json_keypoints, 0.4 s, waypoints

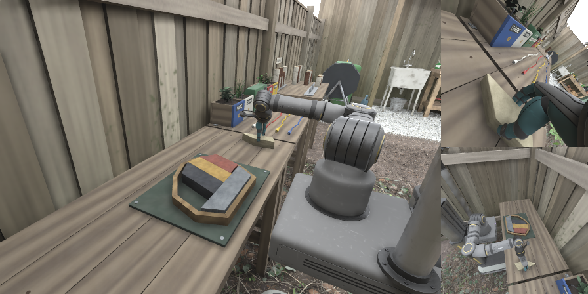R 377 -373 876, 0 0 -100, 12 -99 0, 46, tips 13 9 105, 18 68 105, 3 68 105. Base. Camera 116 556 1260, 40 -81 -42, -89 -45 3
{"arm": {"points": [377.0, -373.2, 996.4, 373.3, -340.2, 876.5, 381.4, -405.7, 876.4], "thumb": [12.8, 9.4, 104.7], "index": [17.9, 67.8, 105.3], "middle": [3.1, 68.3, 105.0]}, "base": [0.0, 0.0, 0.000]}

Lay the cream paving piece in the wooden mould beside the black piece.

{"arm": {"points": [377.8, -369.4, 1021.7, 374.8, -344.8, 901.5, 380.7, -395.7, 901.9], "thumb": [15.0, 42.2, 96.3], "index": [17.3, 45.5, 100.4], "middle": [3.4, 56.6, 102.1]}, "base": [-0.1, 0.4, 0.000]}
